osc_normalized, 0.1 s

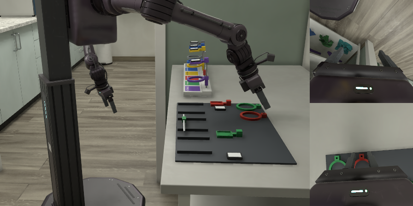R 478 -598 879, 42 -26 -87, -53 -85 0, 36. L 221 268 638, 30 0 -96, 0 100 0, 110. Base. Camera -431 -1476 1305, 44 83 -33, 88 -47 -1

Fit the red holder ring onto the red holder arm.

[-0.002, 0.005, -0.030, 0.000, 0.000, 0.000, 0.35, 0.000, 0.000, 0.000, 0.000, 0.000, 0.000, -1.00, 0.000, 0.000, 0.000]
